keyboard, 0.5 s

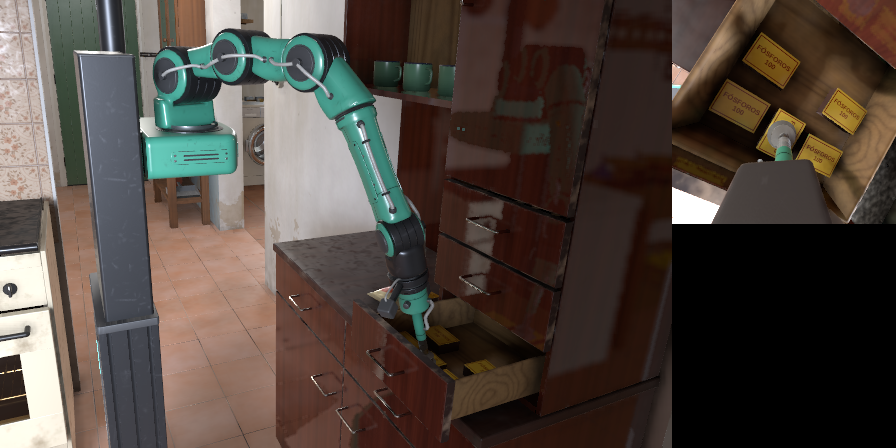R 188 548 875, 26 96 10, 87 -19 -46, 40. Camera 562, 1 31 95, 100 -4 0

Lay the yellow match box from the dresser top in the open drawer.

> a3 r19 s1 l1
